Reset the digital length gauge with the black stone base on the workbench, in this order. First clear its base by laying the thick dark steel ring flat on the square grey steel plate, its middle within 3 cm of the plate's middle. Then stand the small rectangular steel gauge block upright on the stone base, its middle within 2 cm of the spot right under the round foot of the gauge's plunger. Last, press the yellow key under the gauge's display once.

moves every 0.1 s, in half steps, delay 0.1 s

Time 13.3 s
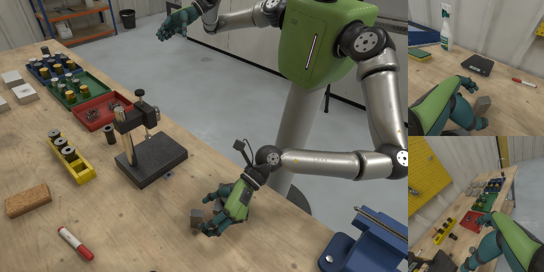C542 R464584496469553421413518546096t515488623i521606624m504606625r487607622l472604602e505605590 L494647345423564507509501600064t515493624i524415626m506414626r490460566l479461560e620621368

L480518502t500496500i500501500m500502500
L487512501t500486498i499506499m500506498r500500498l500500498
Lt500499500i500503500m500504500r500501500l501500500
Lt500497500i500503500m500503500r500500501
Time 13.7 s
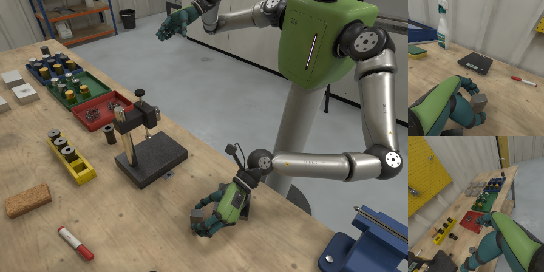C542 R464584496469553421413518546096t515488623i521606624m504606625r487607622l472604602e505605590 L491650346423564506509501600042t515480624i523423625m506423625r490460565l478461559e615624370

Lt501487498i500508499m500508499r500500499l500499499
Lt500501500i501500500m501500500r500500501l500500501
Li500498500l500500501
Lt499502501i500501501m500501501r500500501
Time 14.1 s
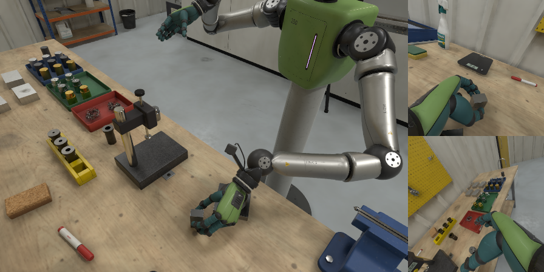C542 R464584496469553421413518546096t515488623i521606624m504606625r487607622l472604602e505605590 L491650346423564506509501600034t516476624i524427625m506427625r490460566l479461559e615624370

Li500504500m500504500
Lt500495500i500505500m500505500
Lt500495500i500506500m500505500
Lt500496500m500505500
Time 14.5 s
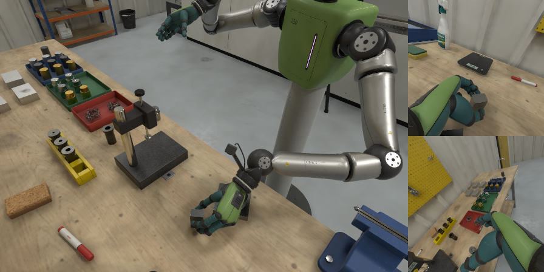C542 R464584496469553421413518546096t515488623i521606624m504606625r487607622l472604602e505605590 L491650346423564506509501600030t515475624i524430625m507430625r490460566l479461560e615624370

Lt500496500i500505500m500505500
Lt500496500i500506500m500505500
Lt500496500i500506500m500505500
Lt500499500i500501500m499500500
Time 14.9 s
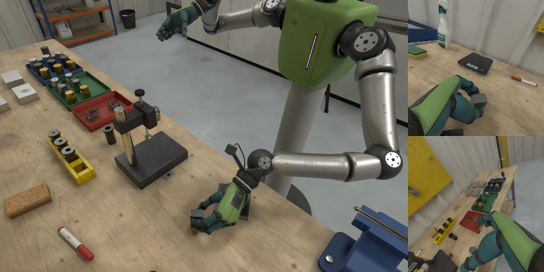C542 R464584496469553421413518546096t515488623i521606624m504606625r487607622l472604602e505605590 L491650345423564506509501600020t515471624i524436626m507436626r490460566l479461560e615624370

Lt500493498i499504498m500503498r500500499l500500499
Lt501485495i499507497m500506497r500500497l500500497
Lt502481493i498511496m500510496l501500497
L500498500t502482494r500500497
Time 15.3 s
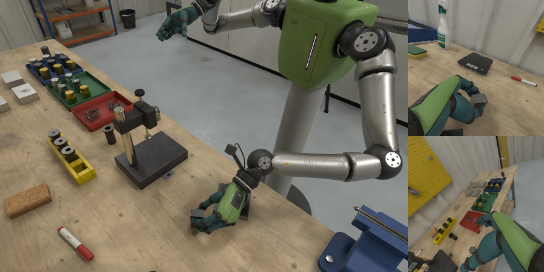C542 R464584496469553421413518546096t515488623i521606624m504606625r487607622l472604602e505605590 L491650346423564506509501600018t515469624i524437625m507436625r490460564l479461558e615624370

L500486500r500500497l501499497
L500468500i499511497r500500497
L498444504500500500500r500500497l500500498e497476486
L495434513r500500497l500500498e491474485
